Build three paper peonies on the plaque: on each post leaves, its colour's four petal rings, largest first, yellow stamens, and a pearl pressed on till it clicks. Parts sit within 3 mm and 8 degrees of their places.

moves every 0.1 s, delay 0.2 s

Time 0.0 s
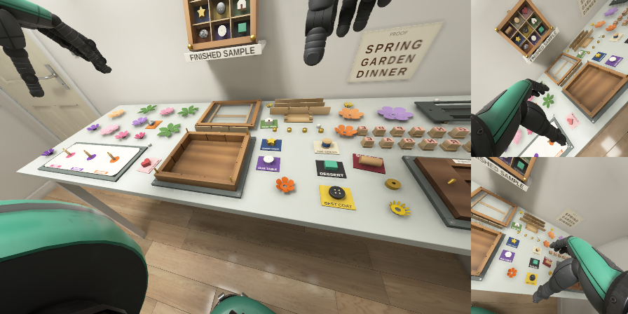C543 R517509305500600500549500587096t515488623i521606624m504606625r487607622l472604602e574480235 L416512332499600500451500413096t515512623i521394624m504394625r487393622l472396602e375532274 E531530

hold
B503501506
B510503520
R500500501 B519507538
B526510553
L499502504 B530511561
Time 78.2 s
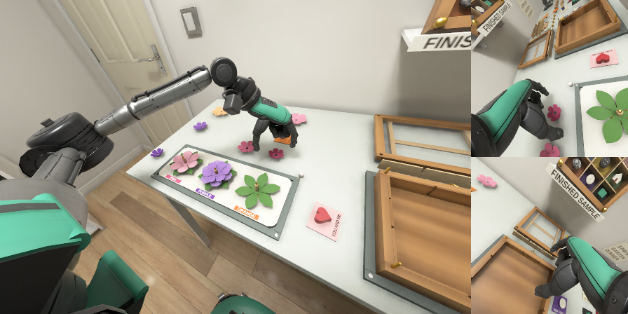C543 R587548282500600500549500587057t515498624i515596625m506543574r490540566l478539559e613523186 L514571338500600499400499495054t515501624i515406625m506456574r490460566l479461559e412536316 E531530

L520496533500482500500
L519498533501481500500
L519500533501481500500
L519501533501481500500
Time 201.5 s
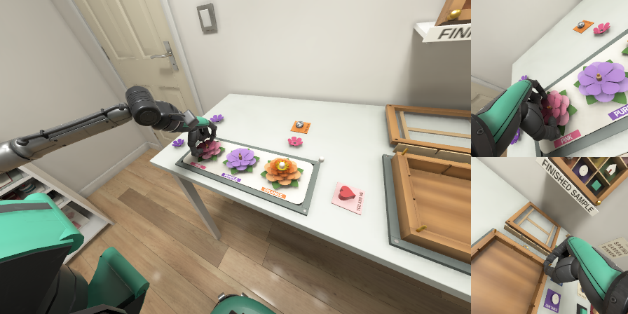C543 R612548290500600500550500587000t514542623i519552626m506544568r490541561l479540555e613525187 L461578348501600500450500413025t517481606i516424608m506456568r490459561l478460555e377530280 E531530

L500498500t499502501i500499500m500500504r500500502l501501503
L500496501t499504501i500497500m500500506r500499503l500501504
L500489506500502500500t499504501i499497501r500500503l500501503
L500482513500504500500
L500485530500509500500
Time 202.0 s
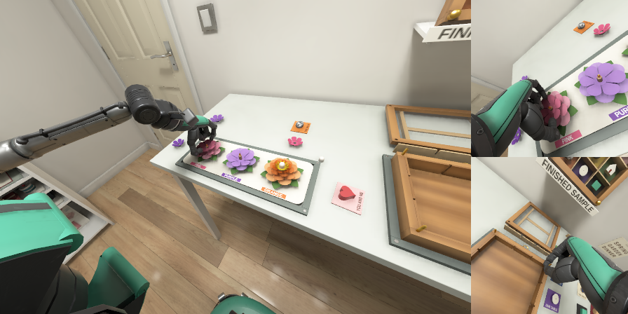C543 R612548290500600500550500587000t514542623i519552626m506544568r490541561l479540555e613525187 L461576350501600500449500414030t516484607i516422608m506456574r490459564l478461559e378530281 E531530

L501492545500514500500r500501501
L501498554500517500500
L500500555501517500500
L500502555501517500500
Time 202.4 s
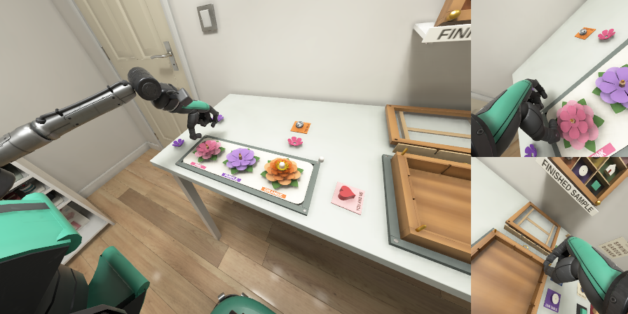C543 R612548290500600500550500587000t514542623i519552626m506544568r490541561l479540555e613525187 L461572366500600499435499424031t515485607i516421608m506456574r490460565l479461559e383532291 E531530

L500505554501517500500
L501509553501516500500e537503535
L501510551501515500500e543502535
L500509540501512500500e538501526
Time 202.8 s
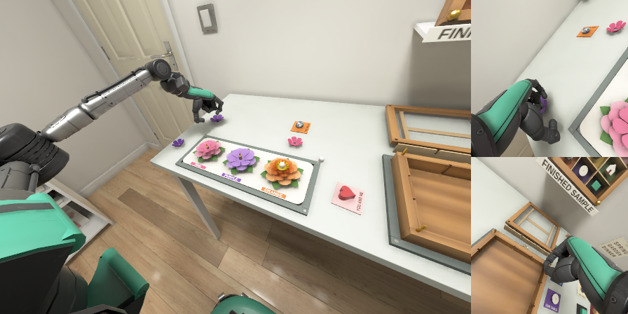C543 R612548290500600500550500587000t514542623i519552626m506544568r490541561l479540555e613525187 L461574387500600499420499440031t515485607i516421608m506456574r490460566l479461559e393533303 E531530

L500509526501508500500e529503518
L499504514501504500500
L499502506501502500500
hold
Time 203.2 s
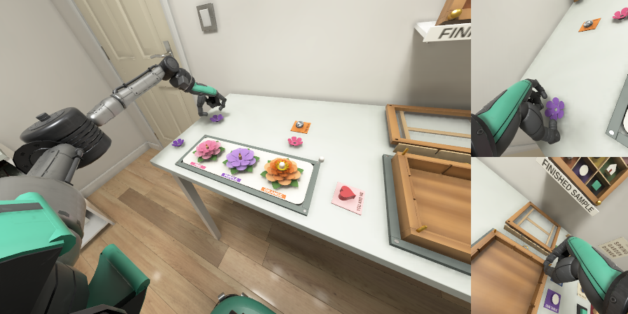C543 R612548290500600500550500587000t514542623i519552626m506544568r490541561l479540555e613525187 L461578402500600499411500454031t515485607i516421608m506456574r490460566l479461559e410534315 E531530

hold
hold
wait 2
L502504500
L504509501500501500500
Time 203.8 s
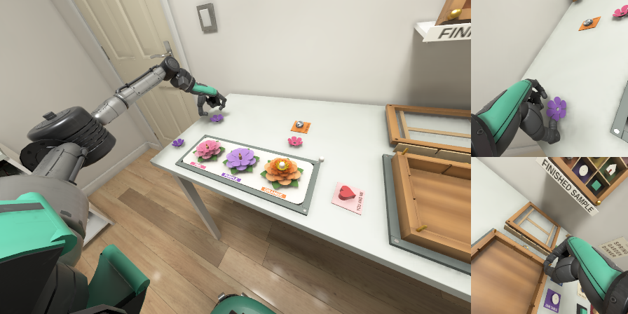C543 R612548290500600500550500587000t514542623i519552626m506544568r490541561l479540555e613525187 L461578403500600500411500454031t515485607i516421608m506456574r490460566l479461559e411535316 E531530

L504513501
L502514500
L500512500
L499509500
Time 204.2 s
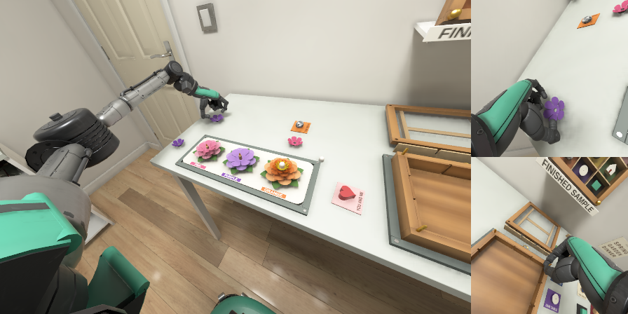C543 R612548290500600500550500587000t514542623i519552626m506544568r490541561l479540555e613525187 L463583403500600500411500455031t515485607i516421608m506456574r490460566l479461559e412536316 E531530

Rt501502499 L500505500
hold
hold
Rt500503499
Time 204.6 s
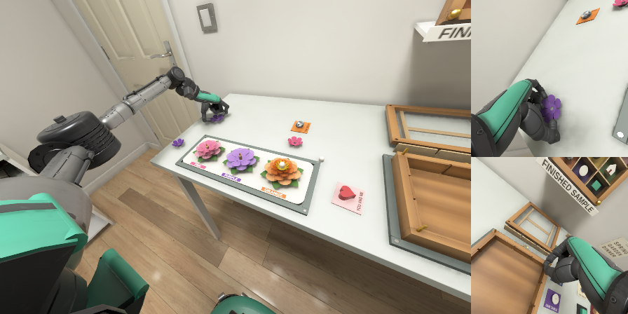C543 R612548290500600500550500587000t514541623i519552626m506544568r490541561l479540555e613525187 L463585403500600500411500455031t515485607i516421608m506456574r490460566l479461559e412537316 E531530

Lt501497499i501503499
Lt501495499i501505499
L499499500
Rt501503499 Lt500496500
L499500500t500497499i500502499m500500499
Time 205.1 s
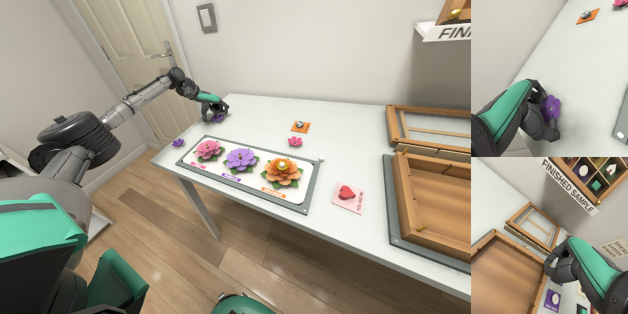C543 R612548290500600500550500587000t513542623i519552625m506544568r490541561l479540555e613525187 L462585403500600500411500455026t516482607i516425608m506456574r490460566l479461559e412537316 E531530

Lm500500497r500499498l500499498
L500499499r500500497
L502491495500501500500m500500497l501500497
L505482488500502500500m500500497r500500497l501500498
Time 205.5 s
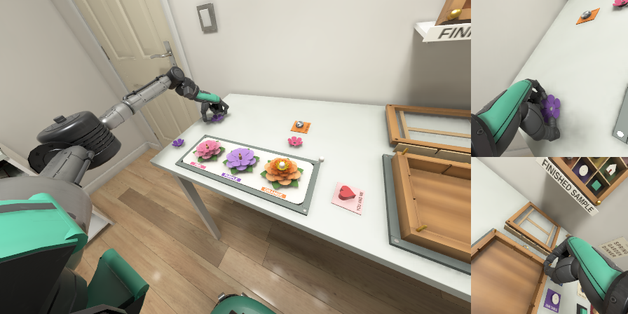C543 R612548290500600500550500587000t514542623i519552626m506544568r490541561l479540555e613525187 L462585403500600500411500455025t516481606i516424607m506456572r490459564l478460558e412537316 E531530

L511479475500505500500
L516481463500507500500
L518483457500508500500
L519484455500509500500
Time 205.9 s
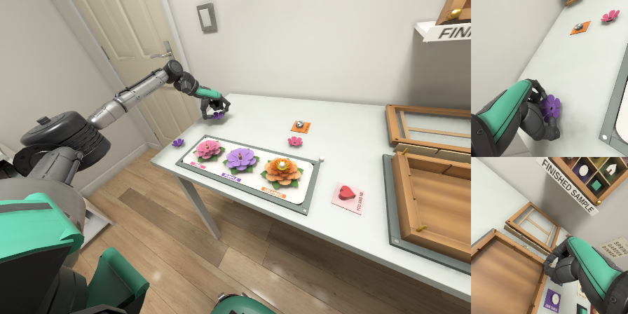C543 R612548290500600500550500587000t514542623i519552626m506544568r490541561l479540555e613525187 L467578393500600500408500461025t516481606i516424607m506456569r491460561l479460556e405535312 E531530

L519486454499509500500
L519488453499509500500
L520489453499509500500e488494490
L520491453499510500500
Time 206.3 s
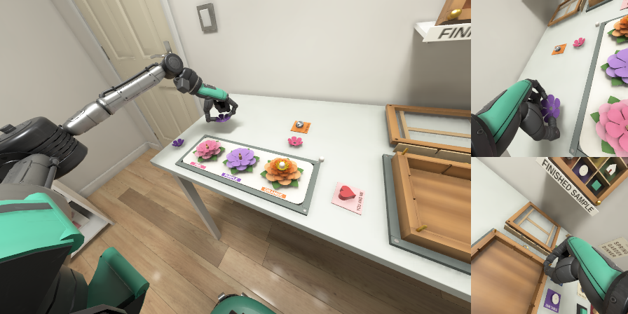C543 R612548290500600500550500587000t514542623i519552626m506544568r490541561l479540555e613525187 L475572374500600501404500473025t516481606i516424607m506456569r491460561l479460556e397534307 E531530

L520492454499510500500
L520495453499509500500
L519497454499509500500
L518498457500509500500
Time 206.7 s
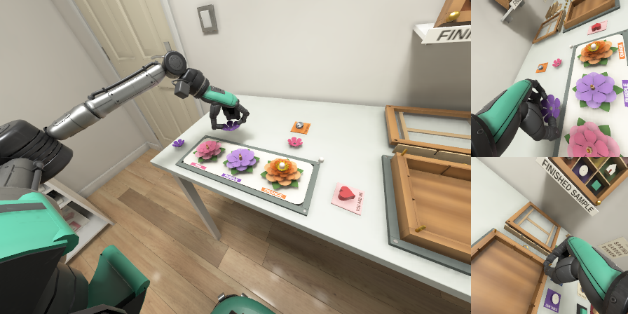C543 R612548290500600500550500587000t514542623i519552626m506544568r490541561l479540555e613525187 L484569355500600500401500486025t516481606i516424607m506456569r491460561l479460556e394533304 E531530

L514499467500507500500
L509499478499504500500
L505500488499502499500
L503500494
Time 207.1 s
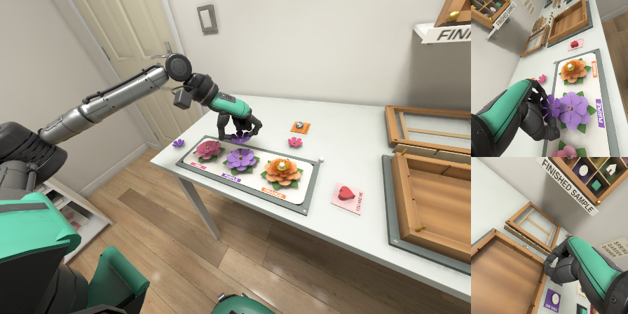C543 R612548290500600500550500587000t514542623i519552626m506544568r490541561l479540555e613525187 L490568340500600501400500496025t516481606i516424607m506456569r491460561l479460556e393533303 E531530

hold
hold
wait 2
Ri499496499
hold
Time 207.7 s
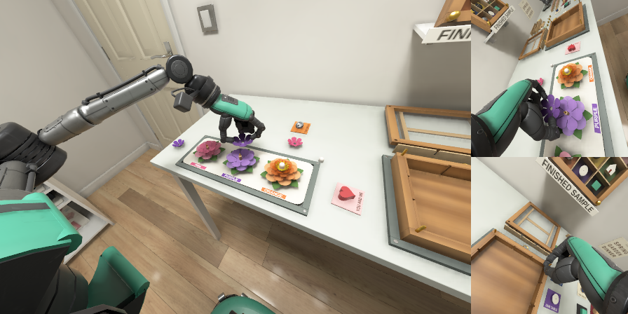C543 R612548290500600500550500587000t514542623i519552626m506544568r490541561l479540555e613525187 L491568339500600500400500497025t516481606i516424607m506456569r491460561l479460556e393533303 E531530

hold
hold
Ri501497499 L497502495500501500500
L493504491
L492506490
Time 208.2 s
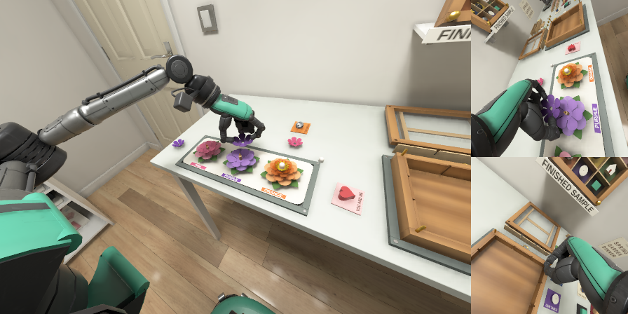C543 R612548290500600500550500587000t513541623i518552626m506544568r490541561l479540555e613525187 L491568339500600500400500497025t516481606i516424607m506456569r491460561l479460556e392533302 E531530

Ri500497499 L494508491
L497509494
L498509498
L499509499
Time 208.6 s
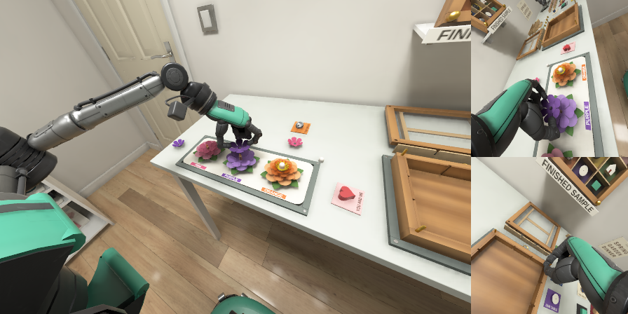C543 R612548290500600500550500587000t513541623i518552626m506544568r490541561l479540555e613525187 L488571335501600500400501498025t516481606i516424607m506456569r491460561l479460556e389533299 E531530

L500510499
L500512500
L500512500
L500508500
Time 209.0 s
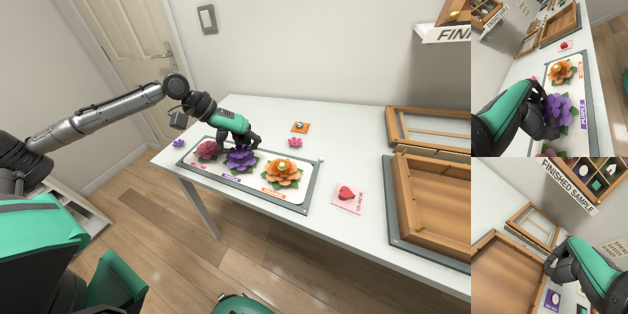C543 R612548290500600500550500587000t513541623i518552626m506544568r490541561l479540555e613525187 L488576334501600500400501498025t516481606i516424607m506456569r491460561l479460556e389533298 E531530

hold
hold
hold
L500499500t500499500r499499500
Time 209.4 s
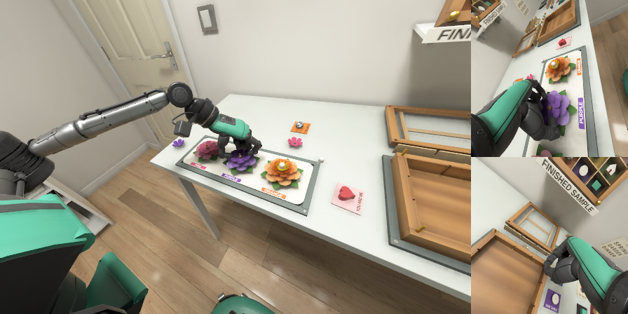C543 R612548290500600500550500587000t513541623i518552626m506544568r490541561l479540555e613525187 L488578334500600500400500498025t516481606i516424607m506456569r491460561l479460556e389534298 E531530

L500498500t500501500i500501500m500500502r499500502l500500501
Lt500503501i500498501m500500504r500500503l500500503
L500497500t500504501i500497501m500500505r500499503
L501490500r500500502
L505483502500501500500r500500502l500500501
L519486507
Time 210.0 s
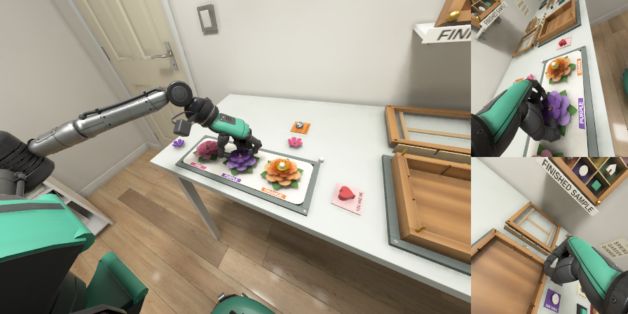C543 R612548290500600500550500587000t513541623i518552626m506544568r490541561l479540555e613525187 L488577334500600500400500498030t516484607i516422608m506456573r490459564l479460558e389533298 E531530

L534493513500502500500e530501529
L543498517500502500500e539501533
L546500519500502500500e541502531
L546503518500502500500e544503528
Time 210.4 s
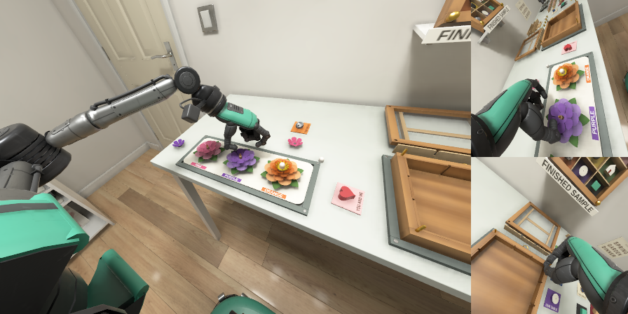C543 R612548290500600500550500587000t513541623i518552626m506544568r490541561l479540555e613525187 L498572338500600500400500500031t516485607i516422608m506456574r490459566l479460559e400534309 E531530

Ri500498499 L546506518501503500500e545504524
L545508518e544503519
L542510516501502499500
L532509512
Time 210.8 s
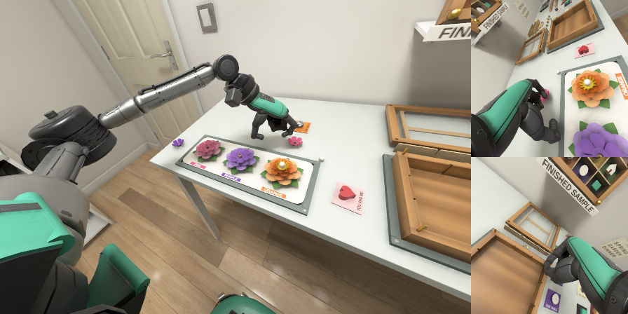C543 R612548290500600500550500587000t513541623i518552626m506544568r490541561l479540555e613525187 L517574346499600499400499504031t516485607i516422608m506456574r490459566l479460559e419535319 E531530

L521508509500501500500
L511505505
L505502502
L501500501501500499500
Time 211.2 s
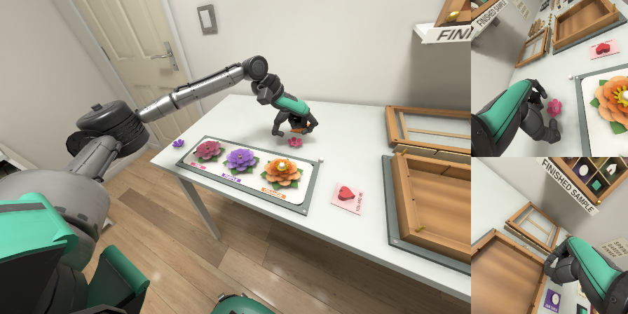C543 R612549290500600500550500587000t513541623i518552625m506544568r490541561l479540555e613525187 L529578351499600499400499506031t516485607i516422608m506456574r490459566l479460559e430537322 E531530

L500500500
hold
hold
hold
